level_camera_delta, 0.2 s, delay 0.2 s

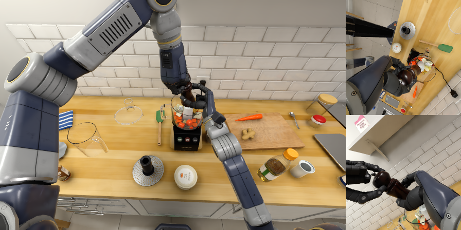R 54 322 425, -78 7 62, 57 -34 75, 36, tips 15 21 124, 24 72 126, 7 72 126, -10 43 56, -22 42 51. L 30 250 407, 50 67 55, 26 -72 64, 41, tips 15 -18 124, 25 -73 126, 6 -75 125, -10 -43 56, -22 -42 51. Base. Head 2 46. Camera 655, 0 72 69, 100 0 0

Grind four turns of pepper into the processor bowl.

R499500499500500500485t502521494i499488498m499489496r500500500l501499501 L499500501501499500485t499478495i498512498m500511497r500500500l500500500 B500500500 E500500
